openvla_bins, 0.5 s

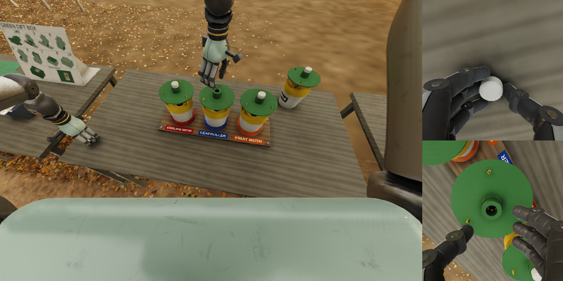R 18 -237 542, -1 50 87, -64 66 -38, 50, tips 0 -34 145, 23 33 147, 0 33 147, -23 33 146. L -601 -10 701, 0 50 86, -86 -43 25, 24, tips 0 20 144, 23 -13 145, 0 -22 147, -23 -12 145. Base. Head 0 60. Camera 626, 0 -50 -87

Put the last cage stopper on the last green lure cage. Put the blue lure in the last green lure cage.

135 132 126 128 128 128 107 128 128 128 128 128 128 128 128 128 128 128 128 128 125 123 128 128 128 18 128 128 128 128 128 128 128 128 128 128 128 128 128 128 128 128 128
